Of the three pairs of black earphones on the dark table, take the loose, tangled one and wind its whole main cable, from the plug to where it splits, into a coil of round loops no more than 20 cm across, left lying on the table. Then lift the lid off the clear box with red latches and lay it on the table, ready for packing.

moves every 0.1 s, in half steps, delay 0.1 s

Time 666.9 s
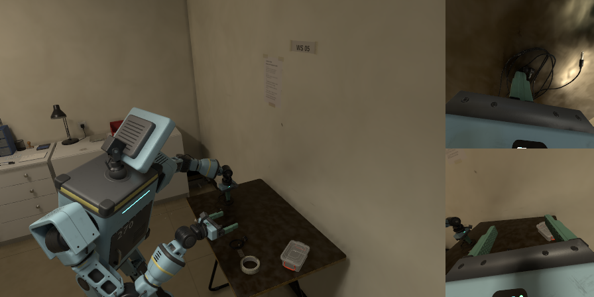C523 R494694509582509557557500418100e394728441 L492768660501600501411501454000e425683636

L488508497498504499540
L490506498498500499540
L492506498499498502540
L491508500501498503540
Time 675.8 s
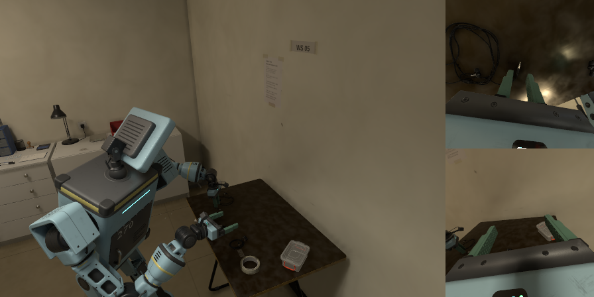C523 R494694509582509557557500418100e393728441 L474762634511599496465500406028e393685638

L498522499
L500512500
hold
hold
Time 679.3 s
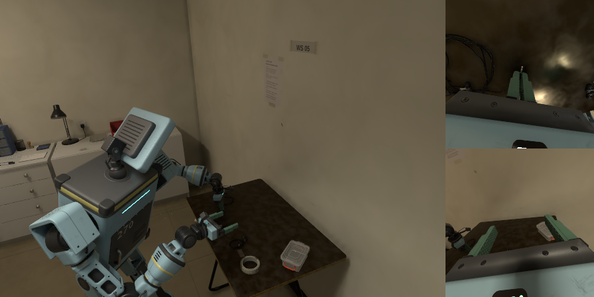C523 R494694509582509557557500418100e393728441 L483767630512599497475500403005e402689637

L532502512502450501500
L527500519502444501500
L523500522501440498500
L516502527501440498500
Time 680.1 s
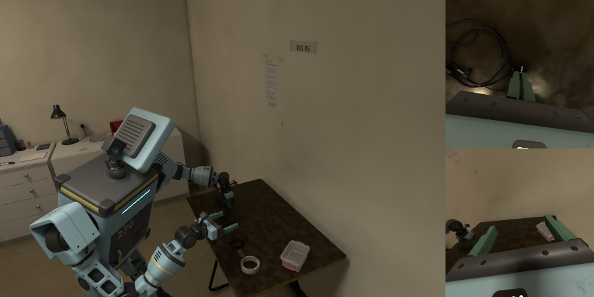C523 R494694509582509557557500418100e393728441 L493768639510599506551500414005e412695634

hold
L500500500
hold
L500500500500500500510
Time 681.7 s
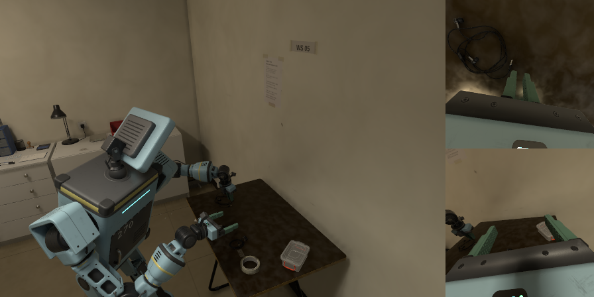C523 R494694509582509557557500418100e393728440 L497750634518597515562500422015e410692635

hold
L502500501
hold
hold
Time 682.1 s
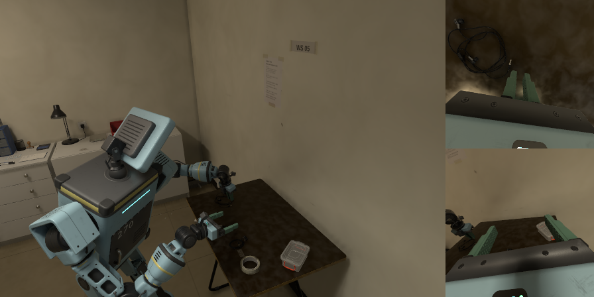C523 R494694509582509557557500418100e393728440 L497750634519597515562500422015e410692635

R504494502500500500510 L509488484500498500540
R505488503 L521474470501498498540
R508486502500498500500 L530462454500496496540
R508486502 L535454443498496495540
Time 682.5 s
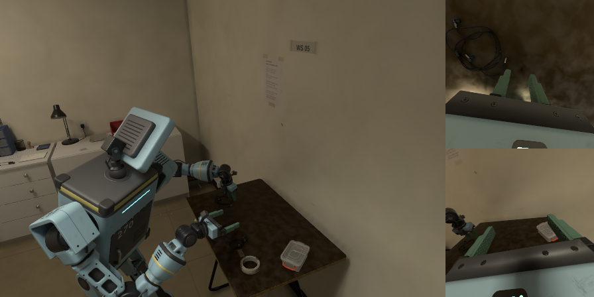C523 R495693509582509557557500418110e394727441 L500746630520597515563500423046e412691635

R507484503 L543442430499496493540
R507486503 L549436421499494493540
R507486503499498502500 L553432419497494492529
R505484503 L550432420497496492500
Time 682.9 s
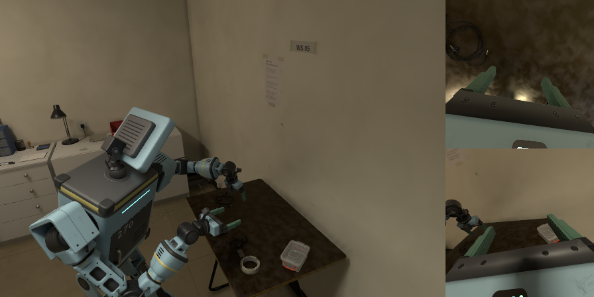C523 R496690510581509558558500418110e397725441 L509733614524596516566495425103e422688635

R505486503 L543442432498496495500
R504492502 L534454445498496495500
R504492502 L532460451498498495500e548438496
R504492502 L529464452498498495500e544434496
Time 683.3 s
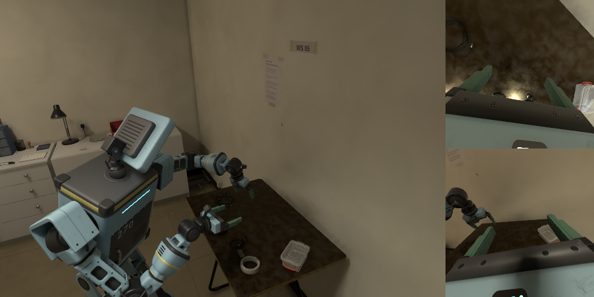C523 R497687511581510558559500419110e400724442 L518722600528595516568492428110e436677634

R504492500 L524466463e536468488
R504494500 L521472468497498497500e529514480
R504494502 L522474466
R502496501500498500500 L520476465499498497500
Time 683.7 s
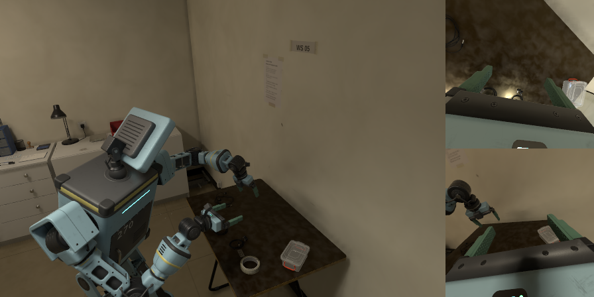C523 R498685511581510558559500419110e401723442 L523714593530594515570489429110e444671632

R504492502 L525466456499498497500
R504490502 L532458440499496497500
R505488503 L537452425500496496500
R508486502 L540450413503494499500
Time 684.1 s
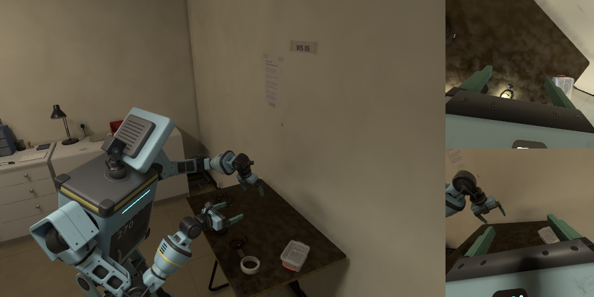C523 R499684511580510559559500419110e403722442 L529706582532594516571487431110e453680622

R508486502499498502500 L541450402504492502500e584502400
R505488503 L540450395505492503500e581468405
R505488503 L537452396507492503500e572446410
L536454398505492504500e563434410
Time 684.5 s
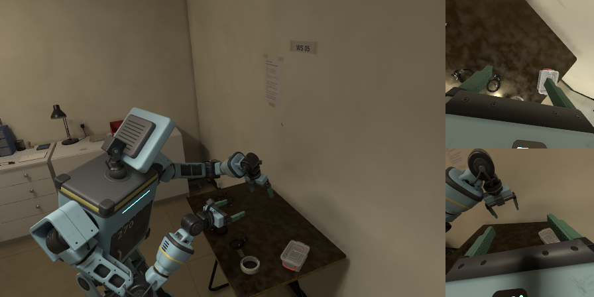C523 R501681512580510560560500420110e406720442 L537696561529593521575491435110e471680602

R500496500 L536454398505492504500e553428408
L535456404505494503500e544432404
L531460409505494503500e532440402
L527464418504494502500e522440409
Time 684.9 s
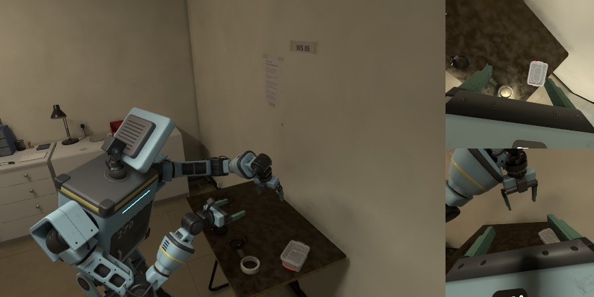C523 R501680512580511560560500420110e406719442 L545686540525593526579496439110e483666581

L524470429504494502500e512440417
L523474440504496502500e504444425
L520478447502496501500e499448431
L515484458502496501500e496460441
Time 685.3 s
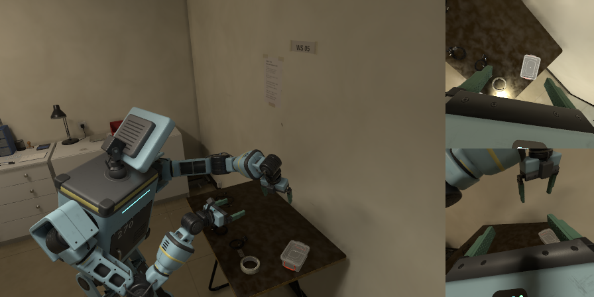C523 R501680512580510560560500420110e406719442 L550680525521593530582500443110e486652562

L512482470
L505494485
L503496495500500500500
hold
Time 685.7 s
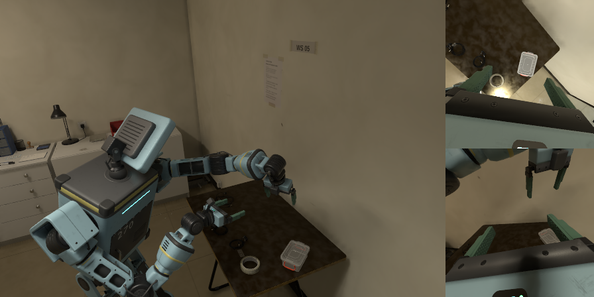C523 R501680512580510560560500420110e406720442 L552677520521593531583500444110e486646552

L500502500
R500502500
R500510500 L500510500
R502522501e498522508 L502524501e507522503
R502532501e500540513 L502536501501500503500e513536506
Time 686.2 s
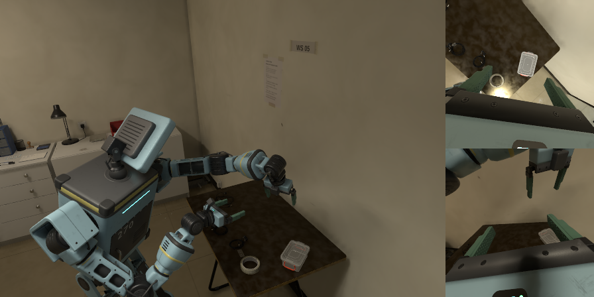C523 R501681512580510560560500420110e406720442 L552678520520593531583501444110e486647552

R500540500501500503500e502552514 L502542501e514546509
R501538498e502552514 L500538500e515546511
R500548500e499554513 L498548499e514554513
R500548500e498554510 L500548500e513552510
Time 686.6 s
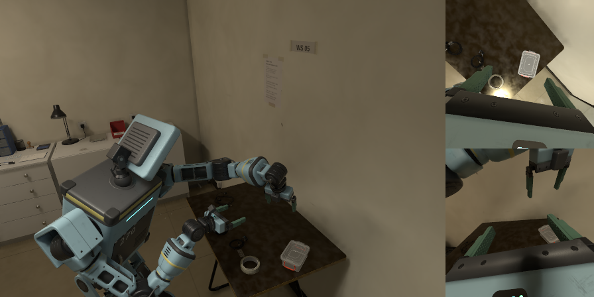C523 R501690512579511560560501420110e406730445 L553687520519593532583502444110e488656554

R500542500e500550509 L502540501e509546509
R500538500e503546508 L500536500e508544506
R500536500e501544507 L500536500e508542506
R500540500e499544506 L500540500e508542506
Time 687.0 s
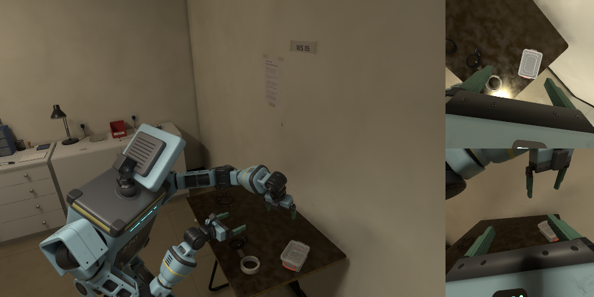C523 R501700512579511560560501420110e406741447 L553697520519593532583502444110e491667556

R500538500e502542505 L500538500e506542505
R500538500e500544504 L500538500e506544505
R500536500e502542505 L500536500e506542505
R500540500e500544504 L500540500e506542505
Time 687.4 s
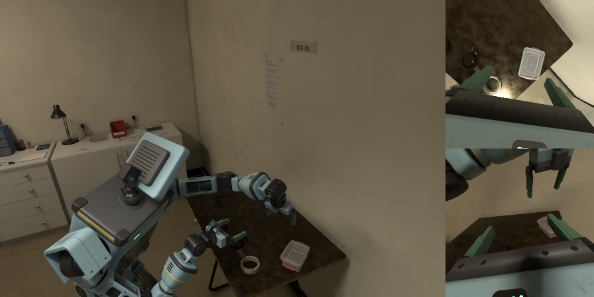C523 R501708512579511560560501420110e406751448 L553706520519593532583502444110e492676557

R500542500e497544505 L500542500e506544505
R500540500e498542504 L500538500e506542505
R500538500498500499500e498542504 L500538500e506540505
R500540500e498542504 L500540500e506542505
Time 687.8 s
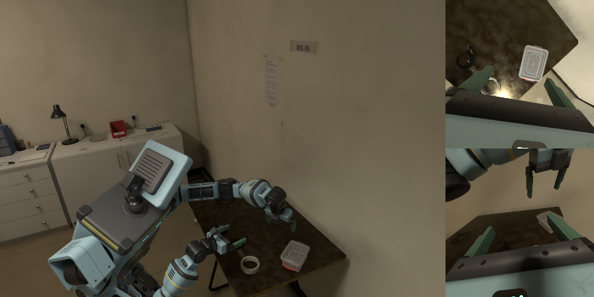C523 R501717512579511560560501420110e406760449 L553714520519593532583502444110e494686558

R500540500e498542504 L502540501e506540505
R500540500e500542504 L501538498e506538505
R500542500e498544504 L501542498e507540508
R500540500e498544504 L500542500e507540508
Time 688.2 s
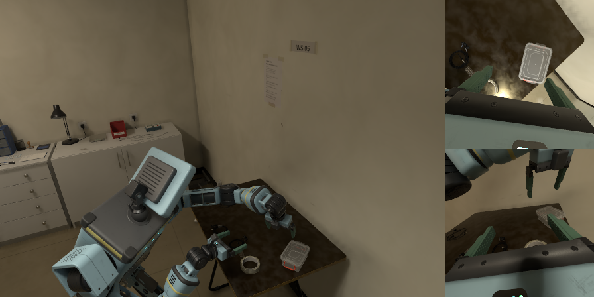C523 R501726512579511560560500420110e406769450 L553723520519593532583502444110e495694559

R500538500e500542504 L500538500501500498500e507536510
R500538500e499544506 L500536500e507536510
R500536500501500498500e501544507 L500534500e507536508
R500528500e507542508 L500528500e508534506
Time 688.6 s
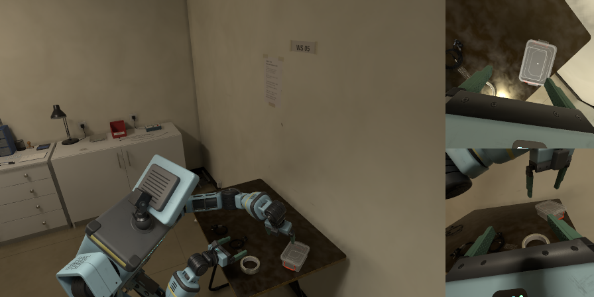C523 R501735512579511560560500420110e405779452 L553732520520593532583501444110e496703560

R500518500e507528508 L500516500498500499500e506522505
Re502512505
hold
hold
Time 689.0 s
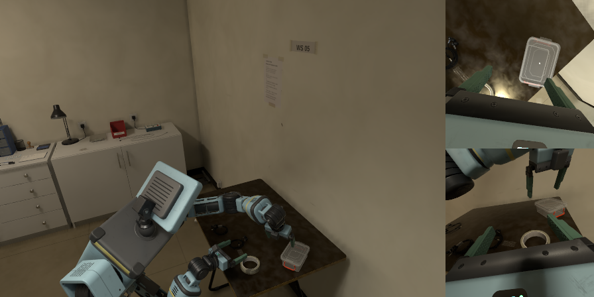C523 R501739512580510560560500420110e407785453 L553736520521593531583500444110e498708561

hold
hold
L517510497e501494489
L534520494e498486479
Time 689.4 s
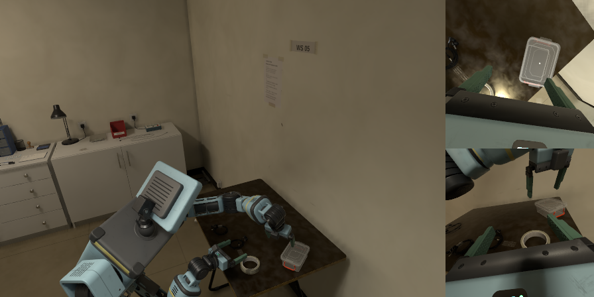C523 R501739512580510560560500420110e406785453 L553736520521593531583500444110e498708561

R500500500 L544526491500502500500e498486471
L544526490e500490462
L539530492e499500464
L532532493
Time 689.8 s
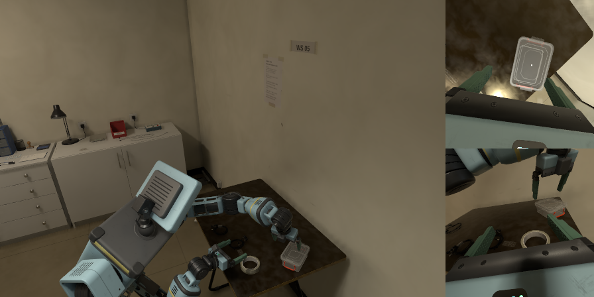C523 R501739512580510560560500420110e406785453 L561740518520593531582501443110e497705555

L522530495
L515532496
L512528499
L508522497
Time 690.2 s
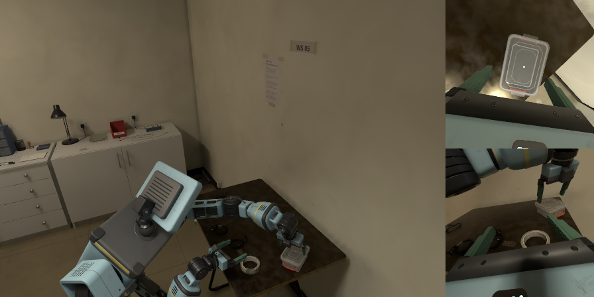C523 R501739512580510560560500420110e406785453 L567747517520593531582501443110e497707549

L503512499
L500504500501500498500
hold
hold
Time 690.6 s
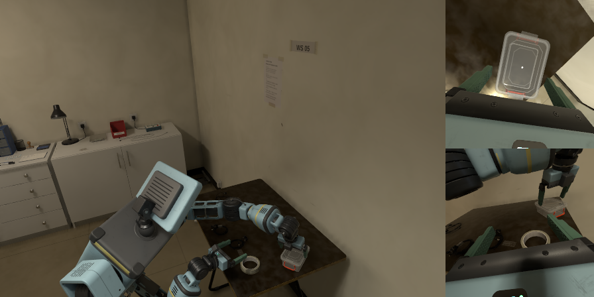C523 R501739512580510560560500420110e406785453 L568750517521593531582500443110e498708548

hold
L501506498
L502510496
L502510496
L501510498
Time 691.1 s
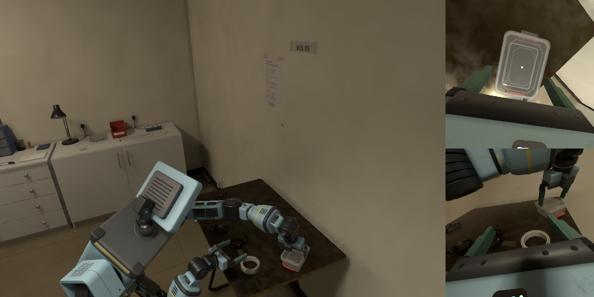C523 R501739512580510560560500420110e406785453 L568751516521593531582500443110e498709548

L500510500
L502510501
L502510501
L500510500
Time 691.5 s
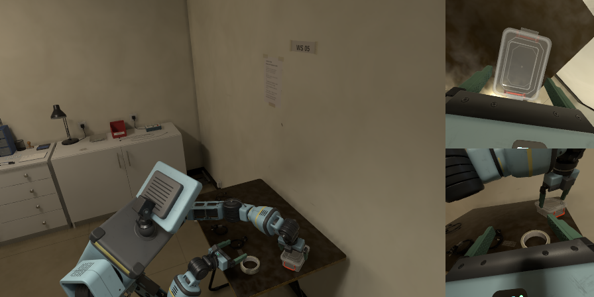C523 R501739512580510560560500420110e406785453 L568753516521593531582500443110e498710548

L497510501
L499510502
hold
hold
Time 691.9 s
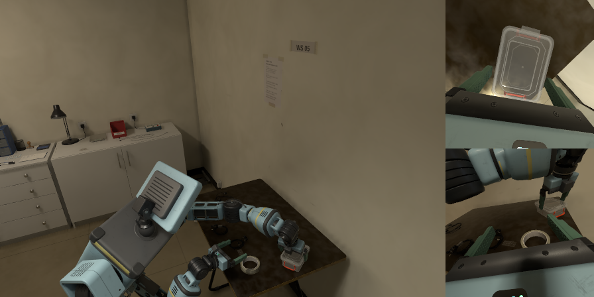C523 R501739512580510560560500420110e406785453 L568755516521593531582500443110e498711548

hold
L499500497498502499460
L499500497498502499460
L500500500499500502460
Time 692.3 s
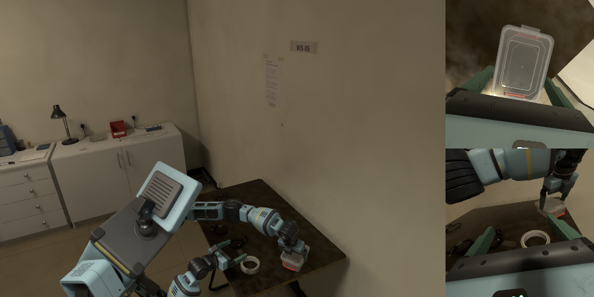C523 R501739512580510560560500420110e406785453 L568755516522593530582500442102e498711549

L500500500499500502490
L500502500500500500490
L500502500500500500490
hold
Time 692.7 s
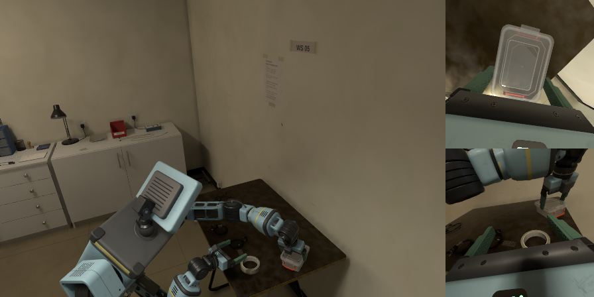C523 R501739512580510560560500420110e406785453 L568755516522593530582500442102e498711549

hold
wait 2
R512500499e509494489 L497486501
R523500497e521490479 L492468503
R528500495e524488476 L489448504
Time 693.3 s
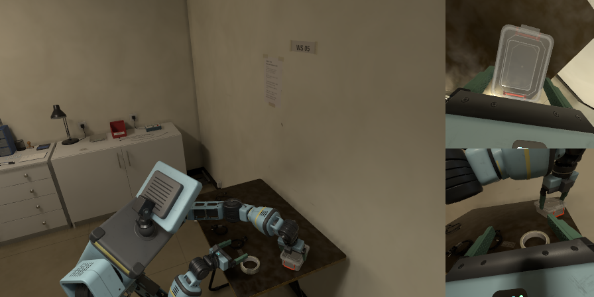C523 R503739512580510560560500420110e407785452 L567753516521593530582500442102e498711549

R527502495e523488478 L482440505500502500500
R527500495e523486478 L469440510500510500500
R526500496e523486478 L455450517500516500500
R527500499e523484478 L448460518500522500500
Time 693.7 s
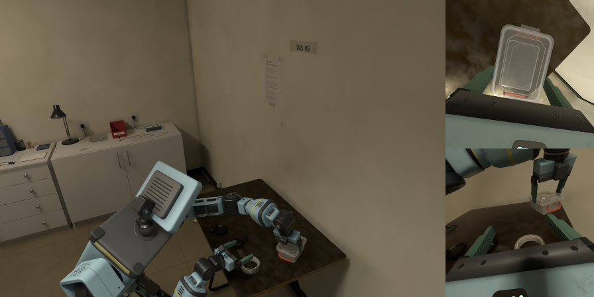C523 R509739511580510560560500420110e413782447 L562741518523593529579500438101e498705555

R528502497e523484480 L446466517500524500500e491474573
R527500495 L446472517499524502500e487464567
R525500494 L447478515499522502500e484466559
R524500496 L451482511500518500500
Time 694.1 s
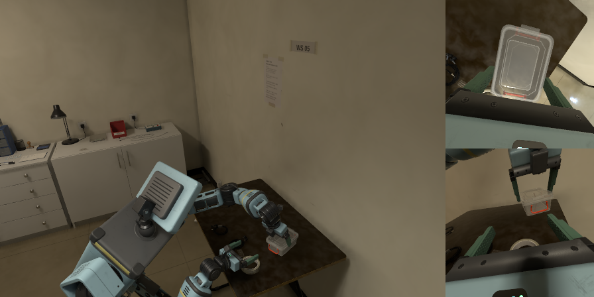C523 R514739510580511560560500420110e418779443 L550735522528593525567500426101e496700570

R521498497 L454484503500512500500e488482532
L459492499502506501500e491484520
L464492497500504500500e493486515
R500496500 L467494496e496492509
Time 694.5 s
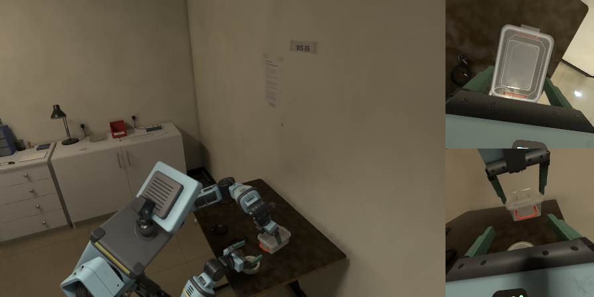C523 R518739509580510560560500420110e420777443 L540732522530593523561500420101e493696578

R500500500498500499500 L469498495e497496507
L477500494
R500498500 L483494494
hold
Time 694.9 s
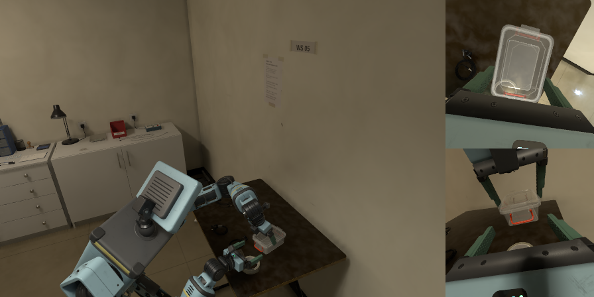C523 R518739509580511560560500420110e420776443 L534732521530593522560499420101e492694580

L496500500
hold
L500500500
R502500501
R516506509
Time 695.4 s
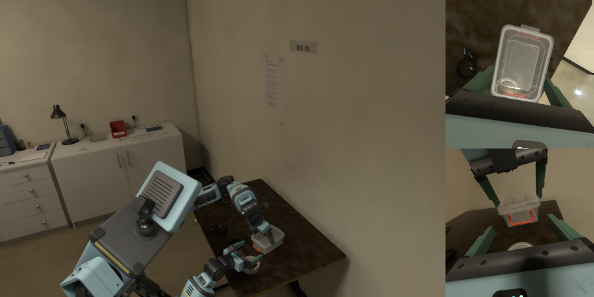C523 R518739509580511560560499420110e420776443 L533731521530593522560499420101e492694580

R532510517502502501500
R540508523e524476509
R540504527e533468500
R540502527e533466504
